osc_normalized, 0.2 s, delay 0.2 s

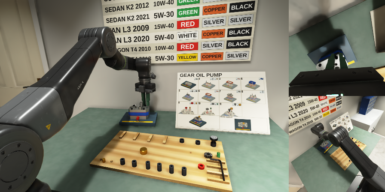R 797 -80 95, 0 0 -100, -31 -95 0, 15. Base. Camera -94 -308 410, 93 25 -28, 24 -97 -5

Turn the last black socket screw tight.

[0.000, 0.002, 0.000, 0.000, 0.000, 0.000, 1.00, 0.000, 0.000, 0.000]
